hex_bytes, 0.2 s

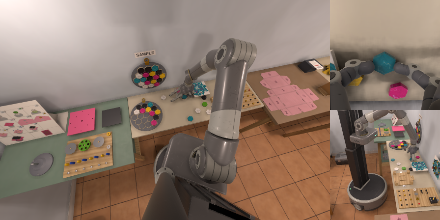R 178 866 557, -2 100 -1, -98 -3 -20, 36, tips 0 -32 158, 30 124 157, 0 27 161, -30 124 157. Base. Head 19 64. Camera 878, 0 90 43, 100 0 0

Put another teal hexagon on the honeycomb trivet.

8027F97F6800800800DD18008008008007BB83D8008008008007CE833800800800800800
